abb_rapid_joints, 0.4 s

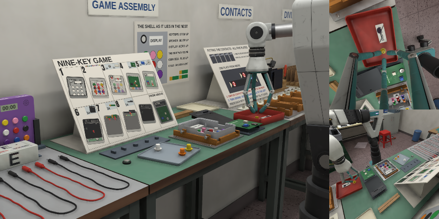R joints 111 83 -110 109 -89 87 74, 421 -402 832, -6 0 -100, -66 75 4, 19, tips 0 -16 200, 14 8 199, -13 8 199. Torso joints 266. Camera -253 887 1151, 65 -73 -22, -75 -67 1
MoveAbsJ [110.7,82.6,-110.0,108.6,-89.1,87.3,74.0], vmax, fine, tool0;
g_MoveTo 18.6;
Set_thumb [0.0,-16.0,199.5];
Set_index [13.7,7.7,199.2];
Set_middle [-13.5,7.7,199.5];
Set_torso [265.8];

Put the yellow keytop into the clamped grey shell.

MoveAbsJ [115.6,73.5,-111.2,115.3,-84.9,88.9,81.5], vmax, fine, tool0;
g_MoveTo 18.9;
Set_thumb [0.0,-15.4,199.3];
Set_index [13.7,7.9,199.2];
Set_middle [-13.5,7.8,199.4];
